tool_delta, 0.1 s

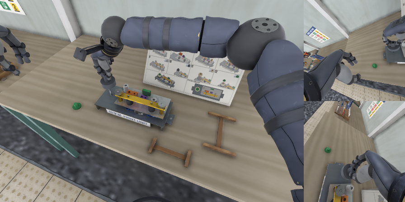R -179 372 437, 0 100 0, -72 0 69, 15, tips 14 30 124, 23 60 125, 6 60 125, -10 43 56, -22 41 51. L -362 242 330, 0 100 0, 18 0 -98, 36, tips 15 -21 124, 24 -72 125, 6 -72 125, -10 -40 66, -21 -39 60. Base. Head 0 50. Camera 1374, -1 77 64, 100 1 0

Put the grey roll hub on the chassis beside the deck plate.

R503502506499499501485t503519494i498490496m499492497r500500500l500500500 L500500500500500500499t500500500i500500500m500500500r500500499l500500500 B500500500
